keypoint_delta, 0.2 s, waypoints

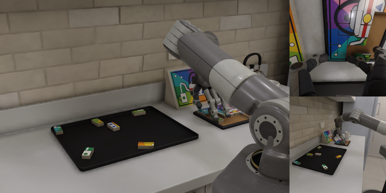R 250 530 1353, 2 100 -4, 48 -4 -88, 51, tips 0 -39 162, 30 110 168, 0 36 161, -30 110 168. Base. Camera 562, 0 33 94, 100 1 0

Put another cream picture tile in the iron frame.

R490490495498500504502500496t500501498i500510493m500500500r500510493 B500500500
